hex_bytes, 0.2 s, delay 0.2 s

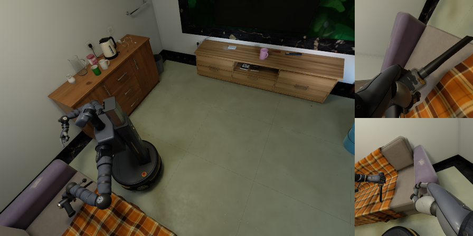R -1193 1262 868, 67 49 -55, -70 17 -69, 0, tips 32 78 95, 28 110 121, 5 40 64, -10 37 59, -22 37 55. L -1031 1362 380, -11 88 -46, 87 -14 -48, 14, tips 16 -28 122, 21 -62 124, 4 -53 125, -12 -58 122, -27 -71 109. Base. Camera 1961, -11 77 63, 99 15 0

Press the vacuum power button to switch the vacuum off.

800800800800800800FFF80080080080080080080080080080080080080080080084D8768537329957AFFFF800800800800800800800800800800800800800800800800800800
